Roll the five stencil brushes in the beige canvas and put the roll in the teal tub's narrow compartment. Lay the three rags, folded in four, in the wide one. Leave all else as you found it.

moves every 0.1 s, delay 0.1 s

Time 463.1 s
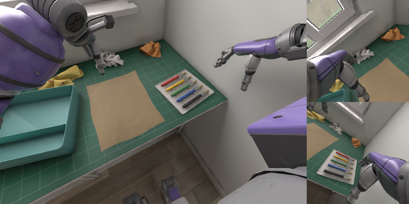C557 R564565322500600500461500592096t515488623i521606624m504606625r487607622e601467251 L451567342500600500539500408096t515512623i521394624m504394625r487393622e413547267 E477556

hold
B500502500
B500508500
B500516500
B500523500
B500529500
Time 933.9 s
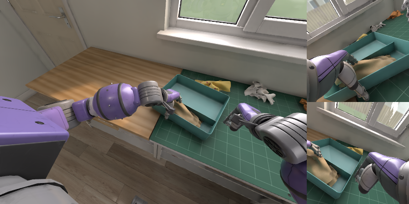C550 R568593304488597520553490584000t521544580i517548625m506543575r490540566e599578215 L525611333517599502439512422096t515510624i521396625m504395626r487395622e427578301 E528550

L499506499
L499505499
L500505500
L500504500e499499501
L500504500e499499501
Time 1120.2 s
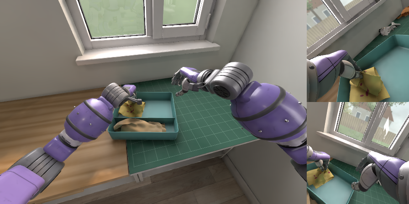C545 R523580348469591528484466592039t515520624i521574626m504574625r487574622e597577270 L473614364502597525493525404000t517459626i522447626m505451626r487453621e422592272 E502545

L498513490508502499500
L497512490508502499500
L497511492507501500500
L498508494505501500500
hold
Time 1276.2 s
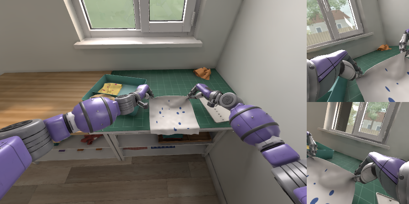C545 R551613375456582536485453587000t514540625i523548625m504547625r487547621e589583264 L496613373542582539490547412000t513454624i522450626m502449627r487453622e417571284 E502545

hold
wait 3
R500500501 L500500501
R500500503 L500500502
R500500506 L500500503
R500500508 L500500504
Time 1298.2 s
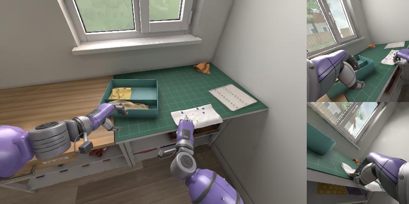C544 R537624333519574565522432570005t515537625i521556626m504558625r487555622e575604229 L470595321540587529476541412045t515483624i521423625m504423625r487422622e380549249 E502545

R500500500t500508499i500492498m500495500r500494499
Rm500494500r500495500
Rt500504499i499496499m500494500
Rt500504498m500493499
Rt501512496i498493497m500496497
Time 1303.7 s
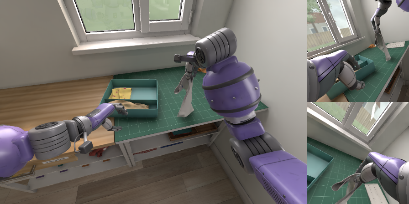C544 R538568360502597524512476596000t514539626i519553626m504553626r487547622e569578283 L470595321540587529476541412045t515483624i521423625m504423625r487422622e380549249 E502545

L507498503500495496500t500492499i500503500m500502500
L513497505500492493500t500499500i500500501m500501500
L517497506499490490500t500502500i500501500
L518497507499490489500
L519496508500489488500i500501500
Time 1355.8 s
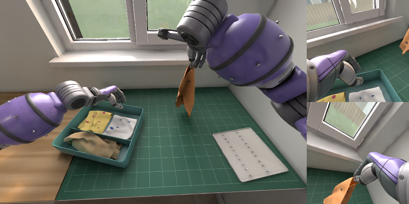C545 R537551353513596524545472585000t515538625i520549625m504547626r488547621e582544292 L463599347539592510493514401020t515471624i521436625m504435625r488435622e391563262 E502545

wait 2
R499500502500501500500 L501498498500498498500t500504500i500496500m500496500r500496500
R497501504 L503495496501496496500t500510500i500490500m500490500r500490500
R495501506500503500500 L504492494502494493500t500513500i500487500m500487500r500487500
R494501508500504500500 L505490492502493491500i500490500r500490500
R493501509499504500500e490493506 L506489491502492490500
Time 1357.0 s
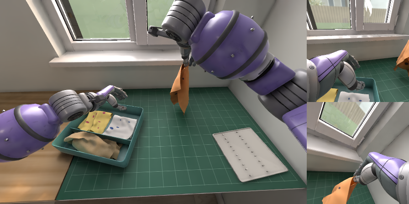C545 R532552359515596522553474581000t515538625i520549625m504547626r488547621e574541296 L468591342556579524517518403047t515484624i521422625m504422625r488421622e390568255 E502545

R494501508500503500500 L510489493502491490500
R494501508500503500500 L510488494502491490500
R495501508500503500500 L511488495502491490500
R495500507500503500500 L511488496503492490500
R496501507500503501500 L512489496503492490500
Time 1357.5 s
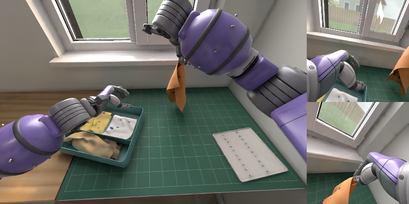C545 R529553363516597521558474577000t515538625i520549625m504547626r488547621e568540298 L473584339564567537535517408047t515484624i521422625m504422625r488421622e394576252 E502545

R496501506500503501500 L513488497502491490500
R496501506500503500500 L514488498502491490500e521520503
R496501506500502500500 L515487499502491489500
R497501506500502500500 L514488499502491490500
R497501505500502500500 L514488499502492490500
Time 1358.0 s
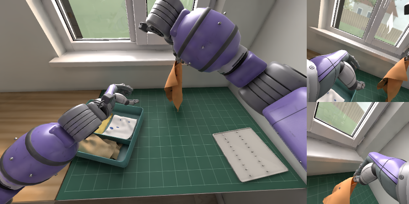C545 R527553366516597520562475574000t515538625i520549625m504547625r488547621e563539300 L480577338569553550552512415047t515484624i521422625m504422625r488421622e404586252 E502545

R497501505499503500500e493492502 L515488499502492490500
R496501506e494490502 L515489499502491490500
R496500506500503501500e494490502 L515488498503491490500
R497501505e494493502 L515488498502492490500
R498500504500502500500e495493501 L512490499502494492500
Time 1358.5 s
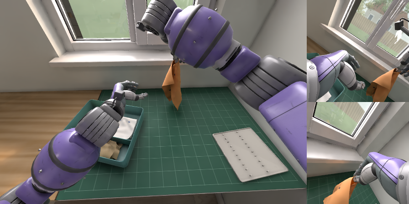C545 R525554369517597518565476572000t515538625i520549625m504547625r488547621e560536300 L487570338568538562566505425047t515484624i521422625m504422625r488421622e420596253 E502545

R498500503500501500500e497493501 L509493500501495494500
L504497500
R499500501
L500499500501500500500
hold
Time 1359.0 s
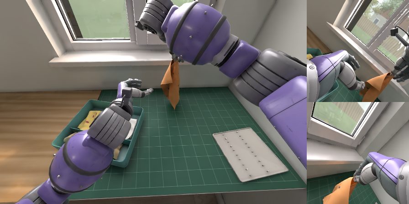C545 R525554370517597518567476571000t515538625i520549625m504547625r488547621e559533301 L491567338567531568571500430047t515484624i521422625m504422625r488421622e429599254 E502545

L500501500
hold
hold
hold
hold
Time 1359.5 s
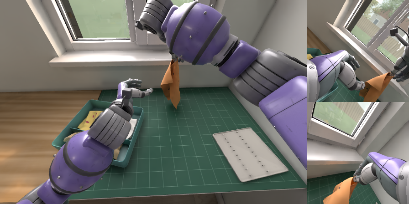C545 R525554371517597518567476571000t515538625i520549625m504547625r488547621e559533301 L491567338567531568571500430047t515484624i521422625m504422625r488421622e429600254 E502545

hold
hold
hold
hold
hold
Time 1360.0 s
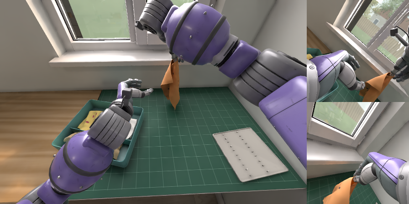C545 R525554370517597518567476571000t515538625i520549625m504547625r488547621e559533301 L491567338567531568571500430047t515484624i521422625m504422625r488421622e429600254 E502545

hold
hold
hold
hold
hold
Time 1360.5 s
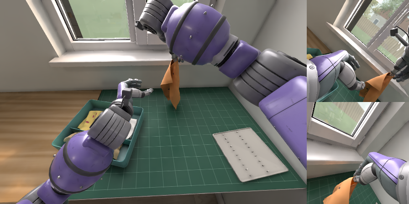C545 R525554371517597518567476571000t515538625i520549625m504547625r488547621e559533301 L491567338567531568571500430047t515484624i521422625m504422625r488421622e429600254 E502545

hold
hold
hold
hold
R502503500501500499500 L498502498
R503506501502500498500 L497504496
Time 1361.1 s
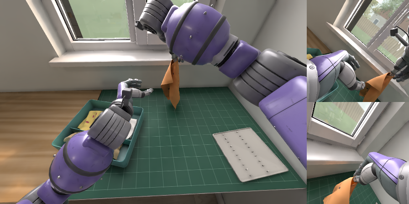C545 R525554371517597518566476571000t515538625i520549625m504547625r488547621e559533301 L491567338567531568571500430047t515484624i521422625m504422625r488421622e429600254 E502545

R505510502503499497500 L494507494
R507512502504499496500 L493509493
R507515502505499496500 L492511492
R505514501505498496500 L494511492
R503514499504498496500 L495511492e490499488
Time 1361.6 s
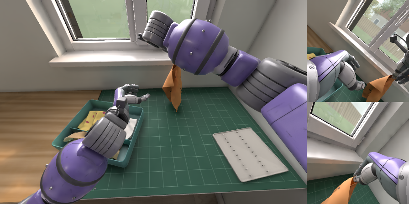C545 R528560372522594525564467570000t515538625i520549625m504547625r488547621e562537300 L488571334567531568571500430047t515484624i521422625m504422625r488421622e425600248 E502545

R501513497504498496500 L497511492499500501500
R498514495504498496500 L498512493
R497513494504498497500 L499513493
R496513492504498497500 L500514494499499501500
R494512491504498497500 L501513494
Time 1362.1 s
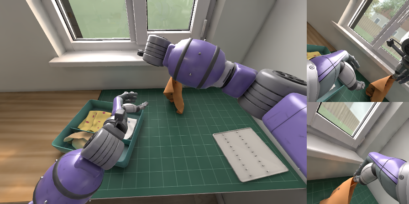C545 R528567370527591533558458569000t515538625i520549625m504547625r488547621e565543299 L487578330566532568572500430047t515484624i521422625m504422625r488421622e421601241 E502545

R493512490503497497500 L502513494499499501500
R492512489503497497500e501505499 L502513494
R493511489503498497500 L503512495
R493510489502498498500 L503512495
R493509489 L504510496e501500494
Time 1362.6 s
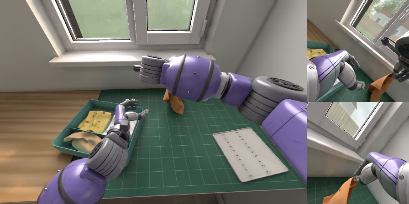C545 R524572365530587539553450569000t515538625i520549625m504547625r488547621e566546298 L488584327565534568572500431047t515484624i521422625m504422625r488421622e422602236 E502545

R493509488500499500500 L505510496499500500500
R492508487500498500500 L505509496
R492507487500498500500 L505509496
R493506487500498500500 L505508497
R492507488 L505509497
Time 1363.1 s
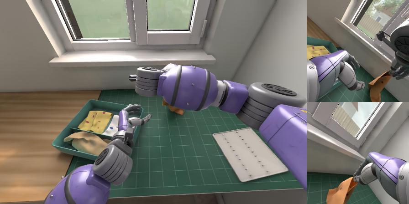C545 R520577358529586541550450570000t515538625i520549625m504547625r488547621e565550297 L490589325565534568572500431047t515484624i521422625m504422625r488421622e423603232 E502545

R493506490500499500500e499495502 L504507497
R495504493500499500500e500486504 L503505498
R499502496e502489502
hold
hold
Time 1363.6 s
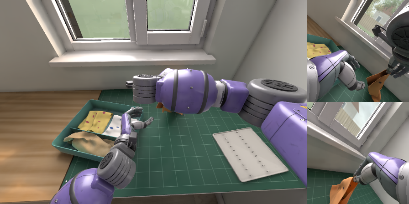C545 R518579354529586542549450571000t515538625i520549625m504547625r488547621e565547298 L492592324565534568572500431047t515484624i521422625m504422625r488421622e425603230 E502545

hold
hold
hold
L499500500
hold
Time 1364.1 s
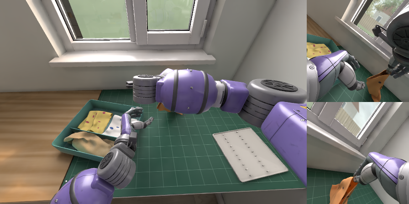C545 R518579354529587541549450571000t515538625i520549625m504547625r488547621e565548298 L492592324565534568572500431047t515484624i521422625m504422625r488421622e425603230 E502545

hold
hold
hold
hold
hold
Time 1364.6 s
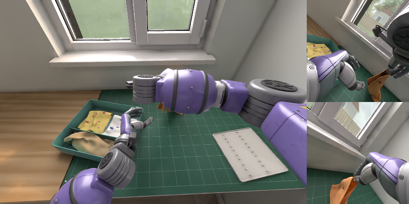C545 R518579354529587541549450571000t515538625i520549625m504547625r488547621e565548298 L491592324565534568572500431047t515484624i521422625m504422625r488421622e425603230 E502545

hold
hold
hold
hold
hold
hold
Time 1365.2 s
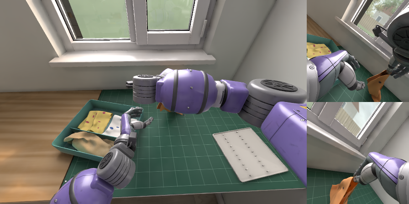C545 R518579354529587541549450571000t515538625i520549625m504547625r488547621e565548298 L491592324565534568572500431047t515484624i521422625m504422625r488421622e425603230 E502545

hold
hold
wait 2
L502501501501498500500t500501500i500499500m500499500r500499500
L505503503501497500500
L509505506501495499500
